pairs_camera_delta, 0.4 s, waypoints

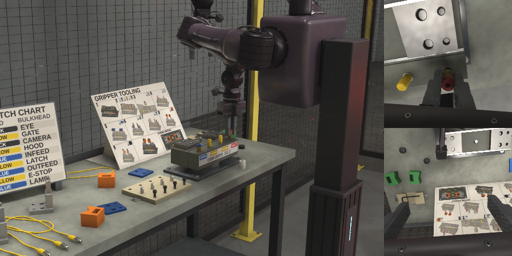R 38 -286 2103, -1 97 25, -62 19 -76, 110. L 148 15 2083, -2 97 25, 79 -14 59, 16. Base. Camera 657, 1 -97 -25

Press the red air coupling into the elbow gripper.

R: position x=+0 y=+0 z=+0 rotation rx=+0.1 ry=+0.0 rz=+0.0 | L: position x=+0 y=+9 z=+2 grip=-15 | base forward=+0 left=+0 turn_left=+0.0
